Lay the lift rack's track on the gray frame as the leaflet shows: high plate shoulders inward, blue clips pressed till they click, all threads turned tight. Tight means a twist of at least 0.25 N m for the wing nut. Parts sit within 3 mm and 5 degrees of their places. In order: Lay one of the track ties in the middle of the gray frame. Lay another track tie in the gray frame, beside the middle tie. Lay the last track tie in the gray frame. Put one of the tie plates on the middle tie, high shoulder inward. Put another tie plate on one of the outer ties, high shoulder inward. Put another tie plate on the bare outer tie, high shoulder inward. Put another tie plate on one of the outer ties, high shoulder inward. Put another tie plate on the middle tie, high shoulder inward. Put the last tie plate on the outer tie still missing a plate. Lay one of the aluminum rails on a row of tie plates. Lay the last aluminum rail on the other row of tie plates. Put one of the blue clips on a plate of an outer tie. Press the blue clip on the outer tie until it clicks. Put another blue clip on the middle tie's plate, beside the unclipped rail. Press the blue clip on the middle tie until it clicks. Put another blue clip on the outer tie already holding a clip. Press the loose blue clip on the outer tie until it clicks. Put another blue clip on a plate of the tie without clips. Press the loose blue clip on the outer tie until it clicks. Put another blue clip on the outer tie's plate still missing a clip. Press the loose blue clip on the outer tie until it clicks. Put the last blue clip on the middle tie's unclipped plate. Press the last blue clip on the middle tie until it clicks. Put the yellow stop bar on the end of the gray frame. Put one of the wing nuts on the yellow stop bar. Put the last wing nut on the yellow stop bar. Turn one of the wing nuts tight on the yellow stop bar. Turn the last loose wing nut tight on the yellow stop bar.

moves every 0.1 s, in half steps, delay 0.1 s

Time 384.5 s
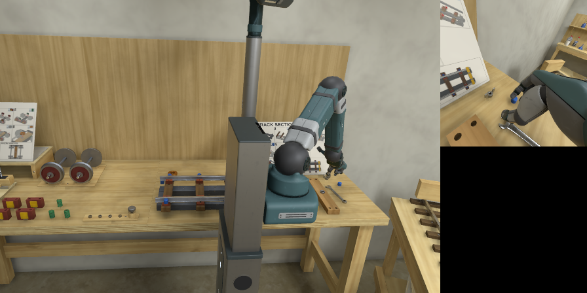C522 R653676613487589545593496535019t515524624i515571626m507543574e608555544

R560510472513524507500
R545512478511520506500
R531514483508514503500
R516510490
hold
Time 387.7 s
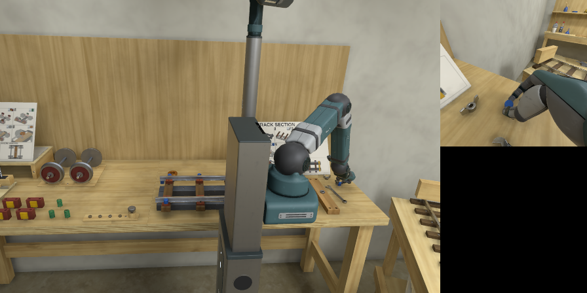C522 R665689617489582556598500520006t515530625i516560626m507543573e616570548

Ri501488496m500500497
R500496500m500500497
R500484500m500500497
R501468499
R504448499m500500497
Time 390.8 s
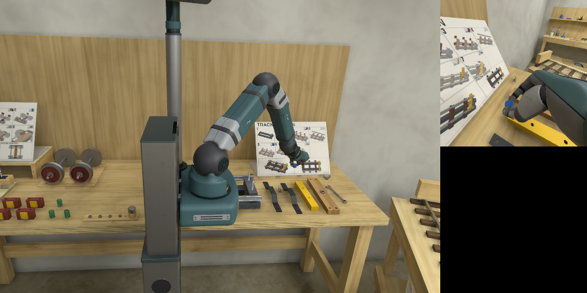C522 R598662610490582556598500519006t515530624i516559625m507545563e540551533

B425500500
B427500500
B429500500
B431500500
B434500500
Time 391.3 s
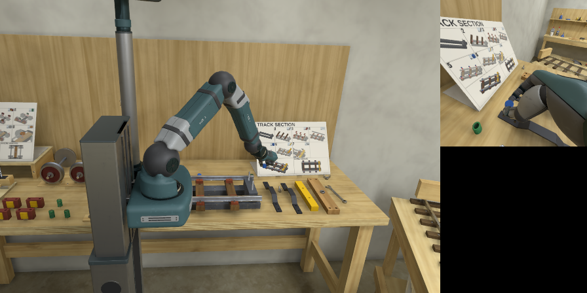C522 R559662606490582556598499519006t515530624i516559625m507545563e501551529

B438500500
B442500501
B447500500
B453500500
B459500500
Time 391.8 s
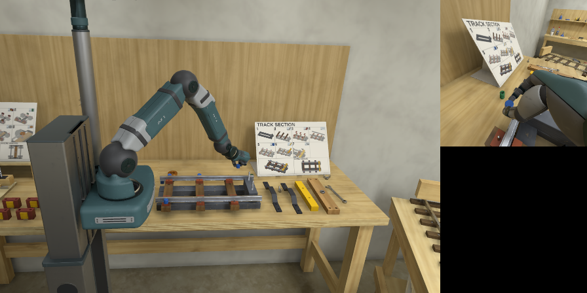C522 R527662603490582556598499519006t515530624i516559625m507545563e469551525

B466500500
B473500500
B479500500
B486500500
hold
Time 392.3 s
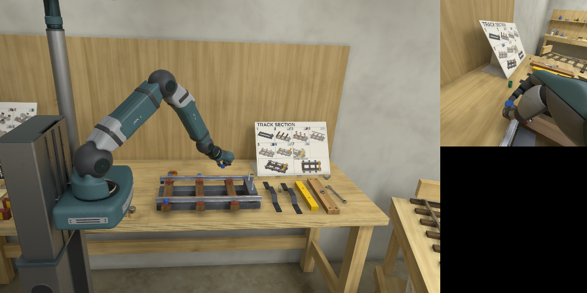C522 R510662602490582556598499519006t515530624i516559625m507545563e452551524

hold
hold
hold
hold
R518508499500502500500
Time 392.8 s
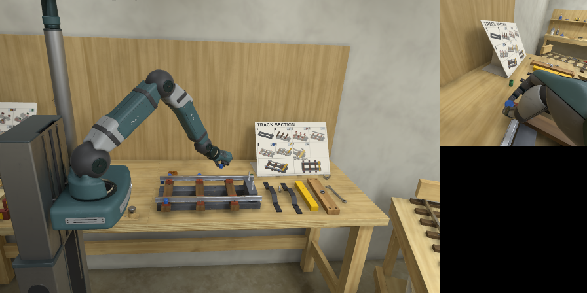C522 R509662602489582556598500519006t515530624i516559625m507545563e451551524

R538516499501506501500
R550522499501508501500t502513496
R550522499501508501500
R540524497501506501500
R528522497
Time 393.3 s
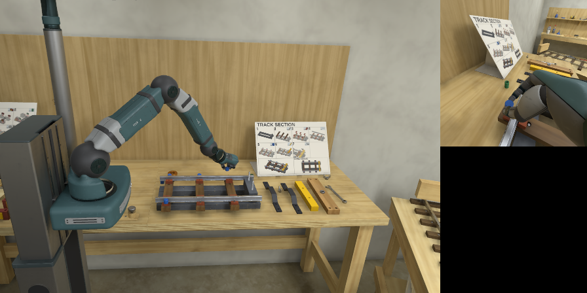C522 R518666602491582557599500514006t516531624i516560625m507545563e455557525

R514512500501502499500
hold
hold
hold
R493502499
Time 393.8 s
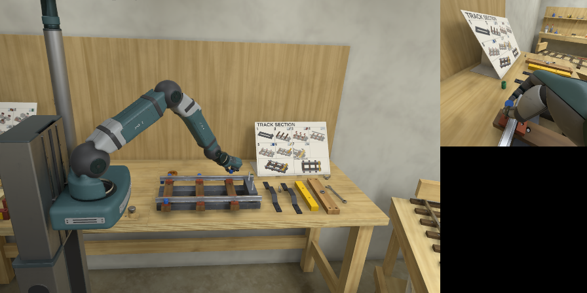C522 R521669602493581558599500513006t516531624i516560625m507545563e457560525

R486504500499498499500
R484506501499496499500
R486506500497496500500
R490504499
hold
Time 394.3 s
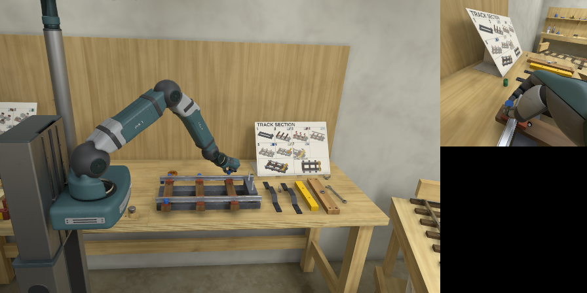C522 R518670602492582556599500515006t516531624i516560625m507545563e457560526

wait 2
R501500501
R501502501499498499500
R500508500
R500512500500500500500
R500514500
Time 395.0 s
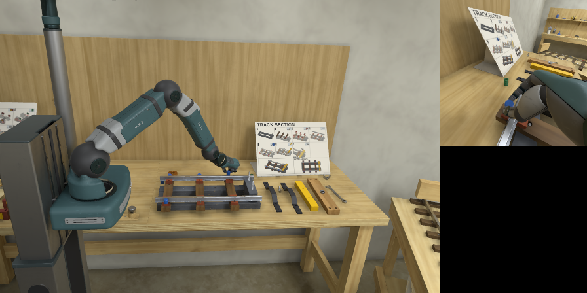C522 R518671602492583556599499516006t516531624i516560625m507545563e457560526

R500512500
R499508499
hold
hold
Rt500510498i501491498
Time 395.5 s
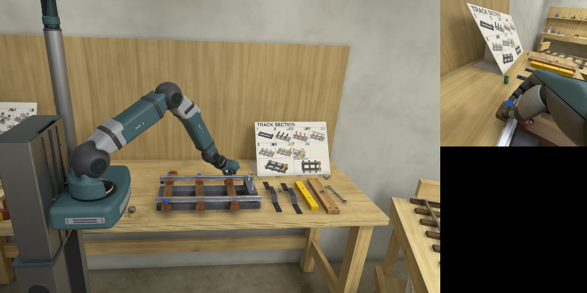C522 R518674602492582556599500515006t516531624i516560626m507545563e457562527

Rt500503499i500497499
R497498500t500499500i500501500
Rt500496500i500502500
R499492499t501495500i500504500
R500486500t500502500i501495499m499499512
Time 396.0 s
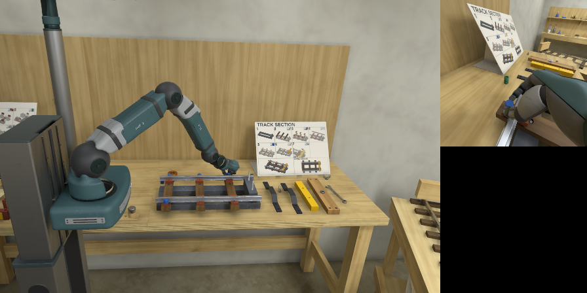C522 R518673602491582556599500516009t516529624i515562626m507545562e457562527

R501484499t500509498i501490497m499499510
R503486497t500514497i502486496m500500505
Rt499500500i499500500m500500503
R501496499t499500500i500501500m500500501
Rt499496502i499508502m500500503
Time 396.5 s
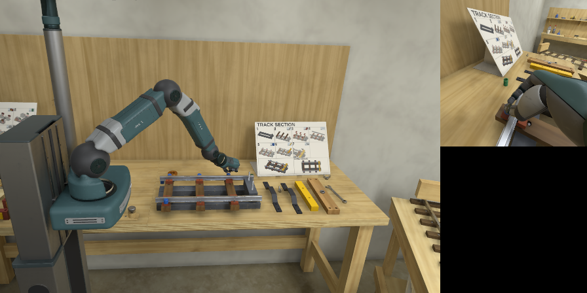C522 R518670601492582556599500515000t516537622i517553623m506544571e457560526

Rt500500501i500501500m500500501
Rt500502501i500500501m500500501
Rt500505500
Rt500505500i500498501
Rt500505500i500497501
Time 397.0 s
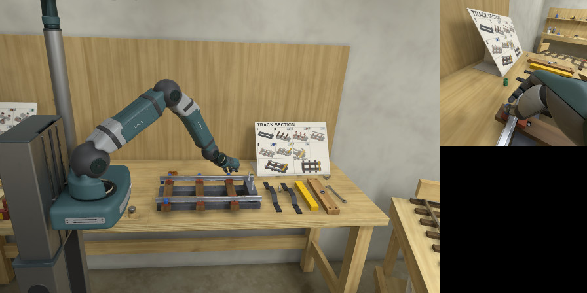C522 R518670601492582556599500515000t515536624i516557625m506544574e457560526

Rt500504500i500496500
Rt500504500i501495499
Rt500503499i501495498
Rt501508497i502490497m500500497
Rt500504499i500495499
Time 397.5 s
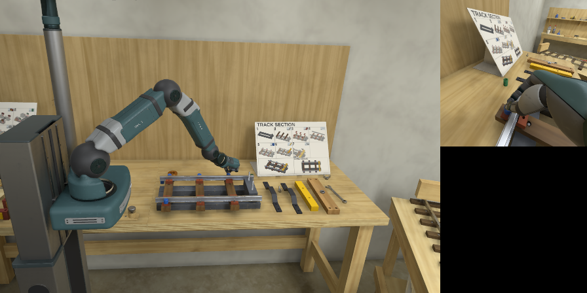C522 R518670601492582556599500515000t515541624i517553625m506544574e457560526

R500504500t500503499i500496499m500500497
R500508500m500500497
R500510500t501504499i501495499m500500497
R500510500
R499516499t501508498i501493498
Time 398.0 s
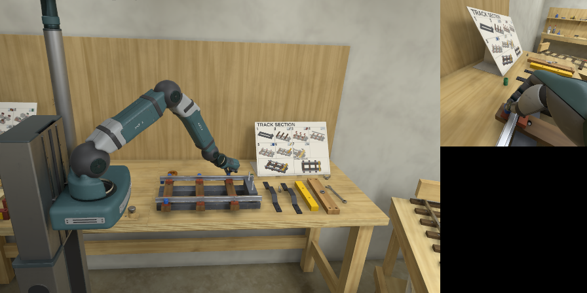C522 R518671601492582556599499515000t515540625i517551626m506544569e457560526

R500520500
R500524500
R500528500
R499530499t500509497i501494498
Rt500511496i501493497m500500499
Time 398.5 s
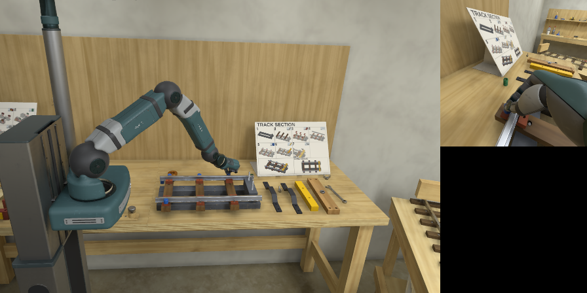C522 R519672601493582557599498515000t516539625i517550625m506544568e457561526

R497522500t500512496i501492497m500500498
R497514500t500513495i501491496m500501498
R497506500
R497496500t501515495i502489496m500501498
R497486500t501513496i502491497m500500498
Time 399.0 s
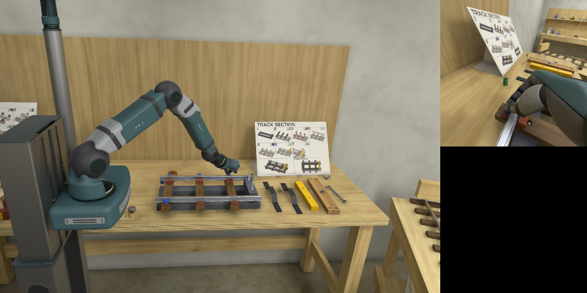C522 R518672601492582556599499515000t515539625i517550625m506545566e457561526

R500476500t501509498i501494498
R500470500i501493497m500499500
R500470500t501506499i500497499m500499502
R500476500t500504499i499501500m500499505
Rm500500506
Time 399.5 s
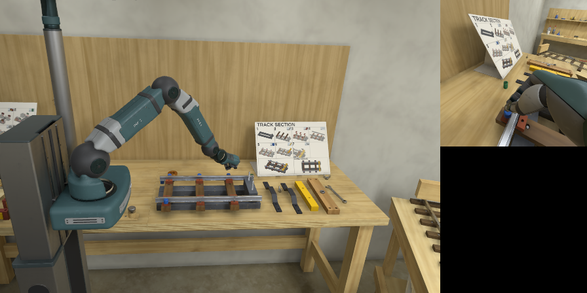C522 R518665601492582556599500515000t515539625i517549625m506544566e455557524

Ri500501500m500500506
Rm500500504
Rm500500503
hold
Rt501503499
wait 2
Rt500504499i500501500
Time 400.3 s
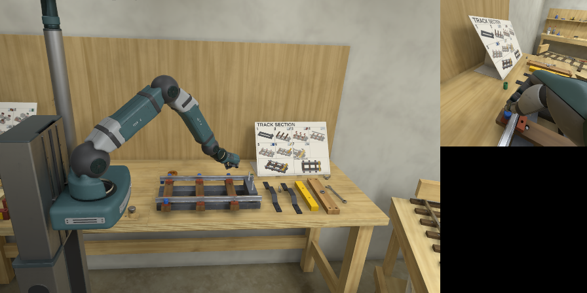C522 R518665601492582556599500515000t515539625i517550625m506543574e455556524

hold
hold
Ri500502500
hold
hold
Rt501503499
hold
Rt500503499
hold
hold
hold
hold
hold
hold
hold
hold
hold
Rt500503499
hold
hold
Ri500502500
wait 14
Ri500503500
hold
hold
hold
hold
hold
hold
hold
hold
Ri499502500
hold
Ri500502500
hold
hold
hold
R501500499
B492500501
B478500501
B462500500
B451500500
B446500500
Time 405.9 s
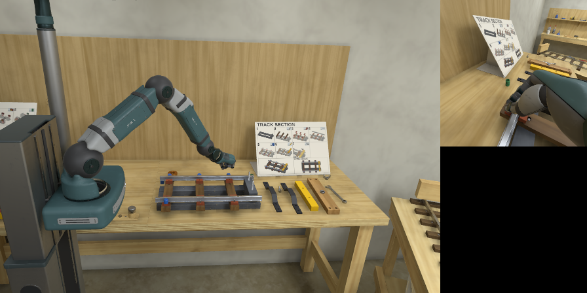C522 R510665601491582556599500515000t515539625i518550625m506543574e447556523

B450500500
B460500500
B475500500
hold
hold
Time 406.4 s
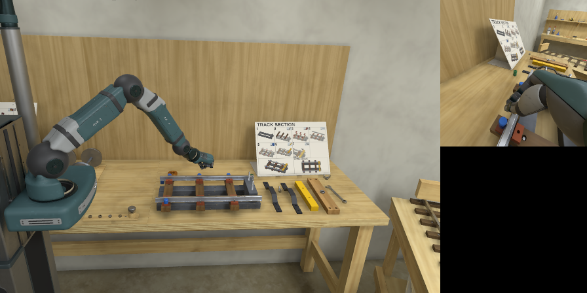C522 R487664598492582556599499515000t515539625i518550625m506543574e424556521

hold
hold
hold
hold
hold
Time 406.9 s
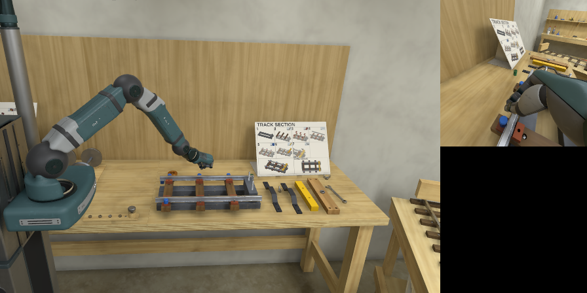C522 R487665598492582556599499515000t515539625i518550625m506543574e424556521

hold
hold
hold
hold
hold
hold
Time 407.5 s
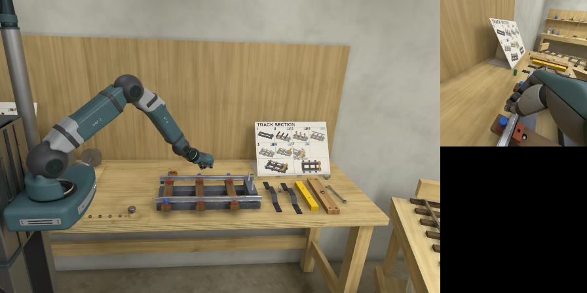C522 R487665598492582556599500515000t515539625i518550625m506543574e424556521

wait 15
R480500506496492499500
R459500513490486496500t500499499i499505501
R438500517486478494500t500491500i498514502
R426500520484474493500t500485499i498520500
R419502518483472494500i498519500
